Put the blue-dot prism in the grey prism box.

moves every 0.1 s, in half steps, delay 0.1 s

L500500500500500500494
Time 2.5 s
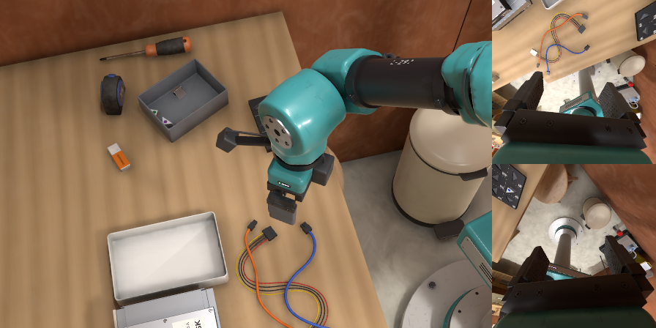C560 R555718474500600500541500591094 L511720363500600499542501591094

L502504508500496500500
L500508518500492500488
R500500500 L500518533500484500500
L500526551500472500493
L499532564500466500500
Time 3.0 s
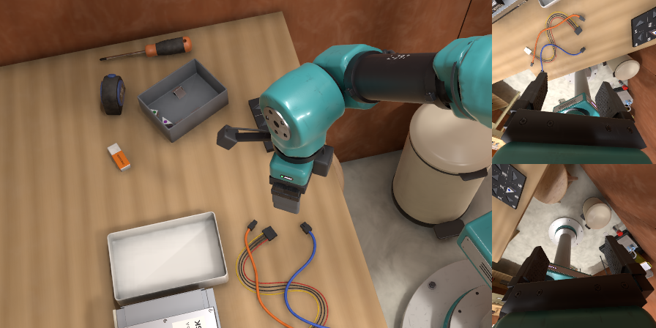C560 R556718474500600500541500591094 L511722368500600499532501595077

L501534570500466500494
L501534570500466500500
L500534568502466500493
L500534566502466500500
L500534568500466500494
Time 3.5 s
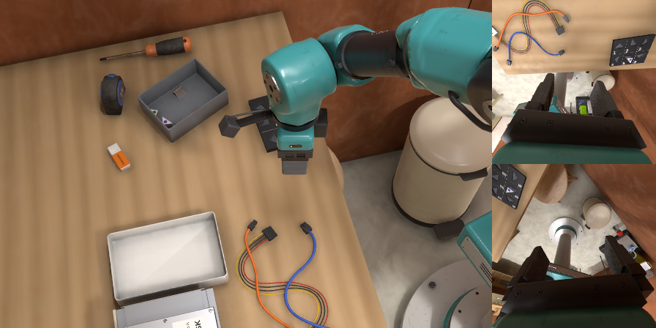C560 R556718474500600500541500591094 L511732387500600499500501600061

L500534568500466500500
L502536567502464500493
L503536569502464500500
L500534568500466500494
L500534568500466500500
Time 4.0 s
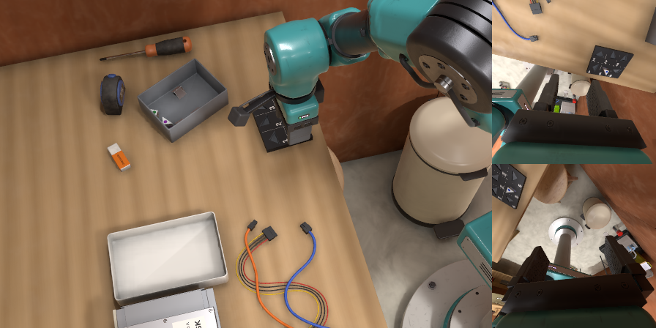C560 R556718474500600500541500591094 L511741406500600500467500594044

L500534568500466500494
L500534568500464500500
L500534566502464501496
L500538566502466501500
L501542562500466500500
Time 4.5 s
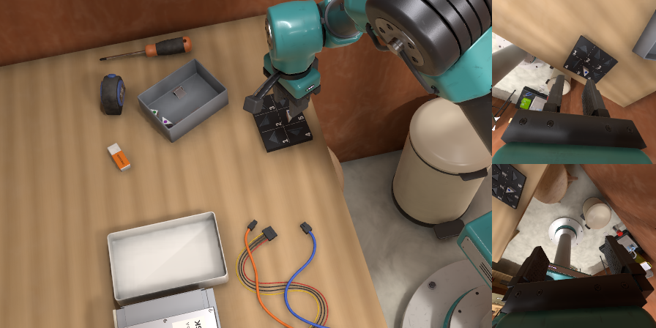C560 R556718474500600500541500591094 L511751425500600500437500578032

L502550557500466500500
L499554548500466500500
L500550533500472500500
L502538516502482500500
L499522504502490500500
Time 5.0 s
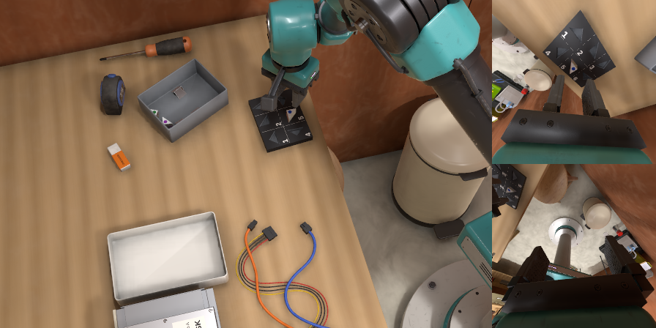C560 R556718474500600500541500591094 L512764438500600500417501556032

hold
L500500500
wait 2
L501508498
L501518496500502502500
L500532494500504502500
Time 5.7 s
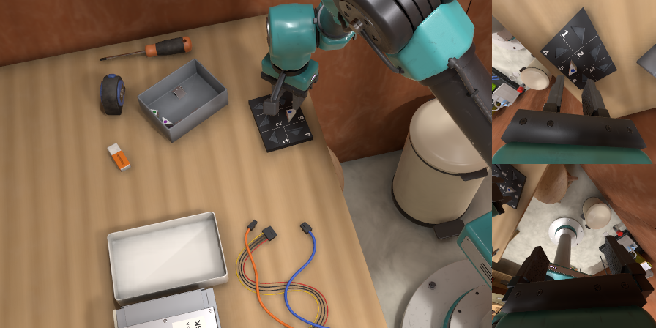C560 R556718474500600500541500591094 L512767438501600500416500554032

L500542494500504500500
L501542496
L500532498500502500500
L500524500
L500518500
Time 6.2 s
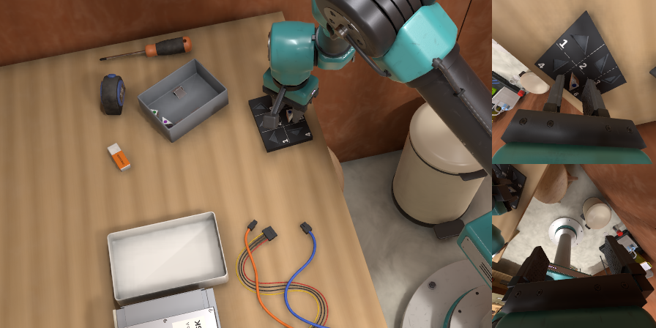C560 R556718474500600500541500591094 L512776437500600500417500556032

hold
hold
L500500500
L500500500500500500477
hold
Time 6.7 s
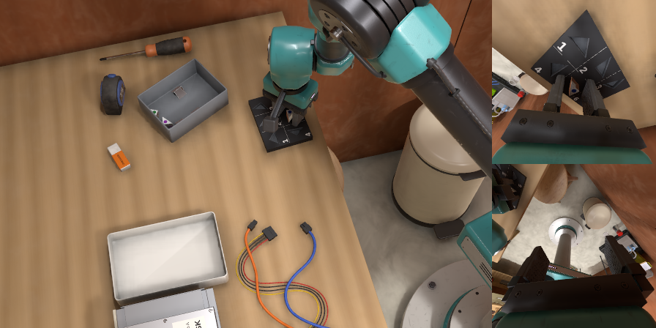C560 R556718474500600500541500591094 L512778437500600500417500556032

hold
hold
hold
hold
L500502500500500500496
L500502500500500500504
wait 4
L500492500
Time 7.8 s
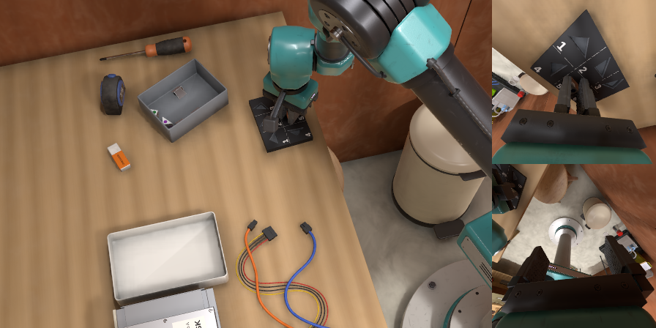C560 R556718474500600500541500591094 L512778437500600500417500556013

L500482500
L500462500500502500500
L496446501500504500500
L482432509500508500500
L461430516500512500500
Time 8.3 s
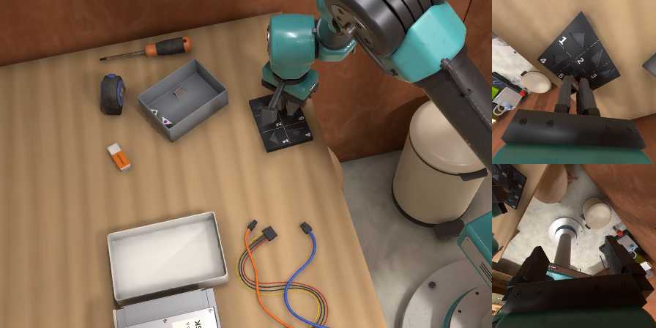C560 R556718474500600500541500591094 L511769437500600500419500558013

L436452524498516500500
L418480529498516500500
L411496532500516500500
L409502533500516500500
L411506532500516500500
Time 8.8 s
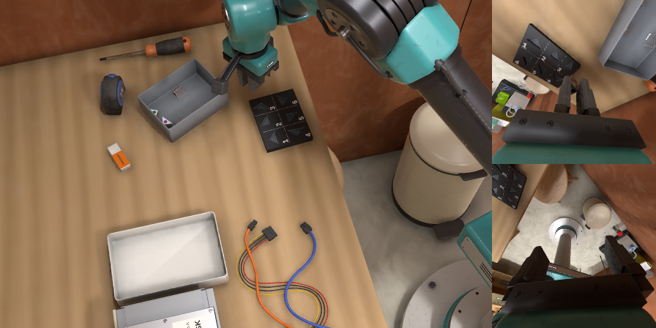C560 R556718474500600500541500591094 L491760444500600500428500569013

L409506531500516502500
L417504529500514502500
L428504524500512502500
L449504519500508502500
L472502511500504500500
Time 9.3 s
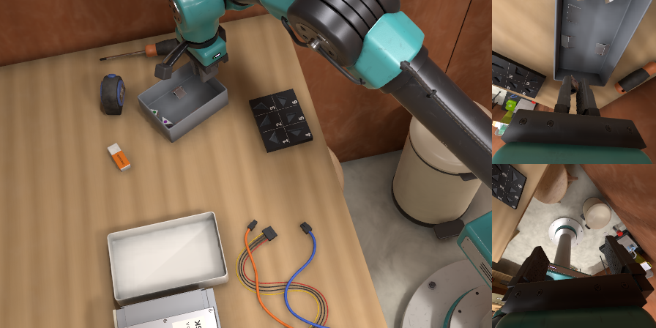C560 R556718474500600500541500591094 L469761452500600500438500578013

L487500505500502500500
hold
hold
hold
hold
L498510499
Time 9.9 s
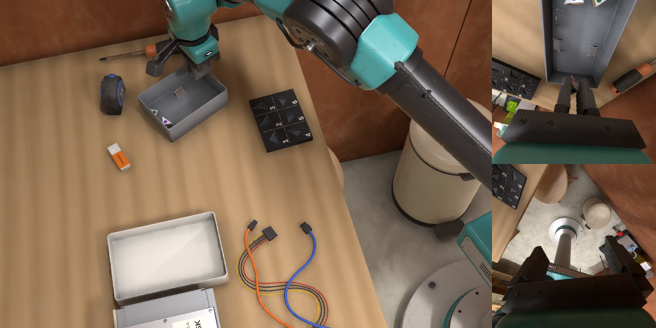C560 R556718475500600500541500591094 L466761453500600500439500579013

L498524499
L498546499
L500562498
L500564498
L500550500
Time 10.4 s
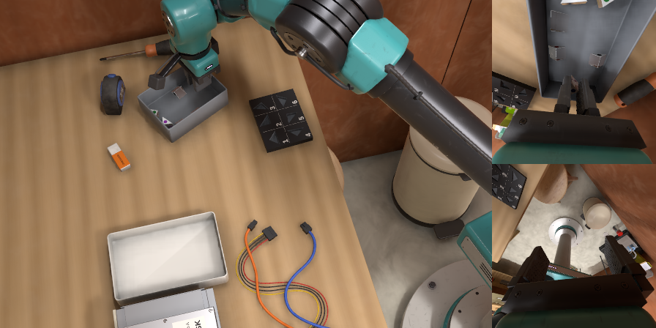C560 R556718474500600500541500591094 L466772452500600500439500579013

L500534500
L500520498
L500508500
hold
L500504500
hold
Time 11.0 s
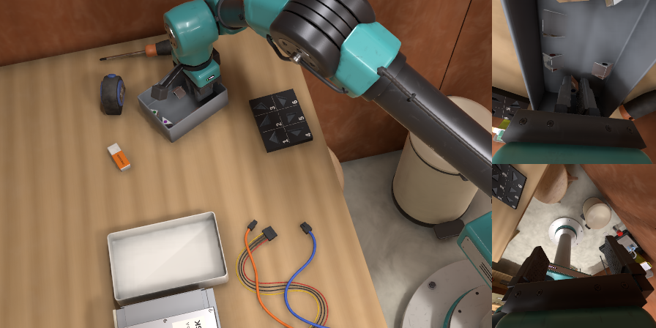C560 R556718474500600500541500591094 L466779452500600500439500579013

L500504500500500500511
hold
hold
L500498500
L500496500
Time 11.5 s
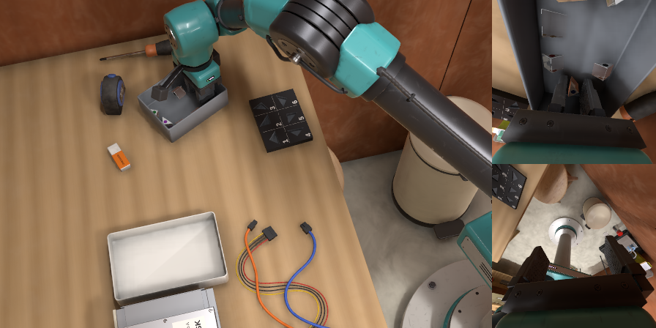C560 R556718474500600500541500591094 L466779452500600500439500579024

L500486500
L500472500
L500446500
L500426500
L505408497
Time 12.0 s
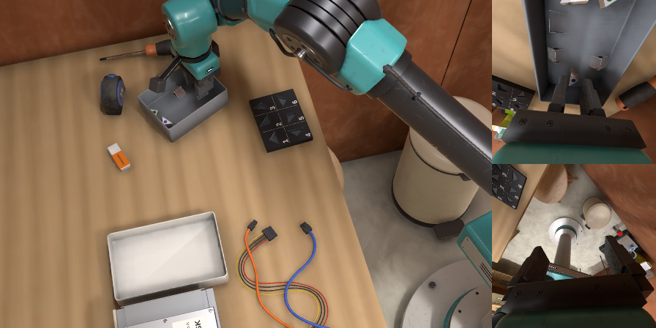C560 R556718474500600500541500591094 L466770452500600500439500579024

L513404493
L521410484
L526422479500502500530
L521444484
L512468491
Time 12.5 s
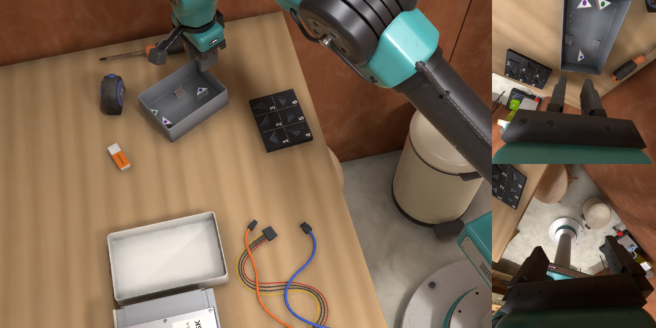C560 R556718474500600500541500591094 L471747449499600500439499580031

L505486497
hold
L500502500
hold
hold
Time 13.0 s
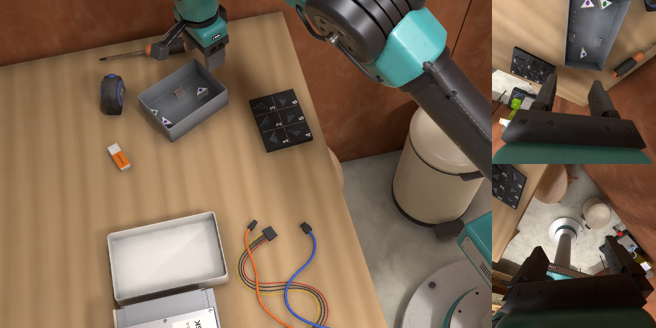C560 R556718474500600500541500591094 L472744448499600500439500580054

L500500500
hold
hold
hold
hold
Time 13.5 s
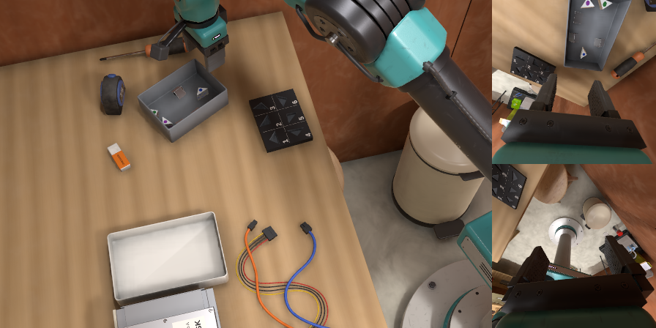C560 R556718474500600500541500591094 L472744448500600500439500580054

done
